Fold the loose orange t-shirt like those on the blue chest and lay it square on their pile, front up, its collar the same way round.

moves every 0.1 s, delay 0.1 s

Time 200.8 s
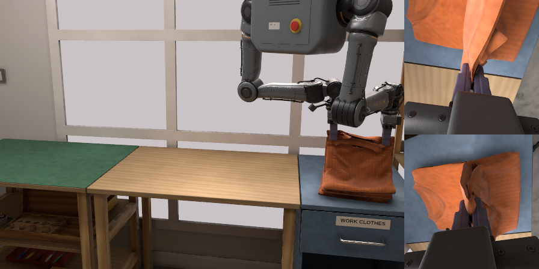C514 R687613674504599512473512405009e623565601 L639611689509599510473512404008e555564724

R497500489 L497500488 B510508500
R498500489e489497499 L498500489 B509507501
R498500489e489497500 L497500489 B509507500
R498500489e491497498 L497500489 B509507500
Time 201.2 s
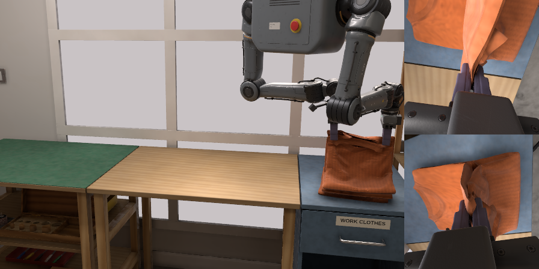C514 R688613674504599512473512404009e620564605 L640611689509599510473512404008e559564729

R498500490e493498497 L498500491 B508507500
R498500491e494498497 L498500491 B507506500
R498500491e494498498 L498500491 B507505500
R499499492e494498498 L499499491 B507505500
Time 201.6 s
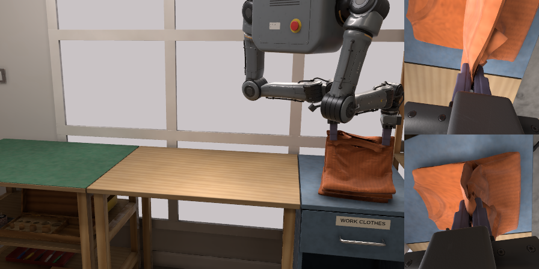C514 R687613674504599512473512405009e617562609 L639612689509599510473512404008e561564733

R499500493e495498498 L499499492 B506505500
R498500493e495498498 L498500494 B505505500
R498500492e495498499 L498500494 B505504500
R499500494e496498499 L499500495 B505503500
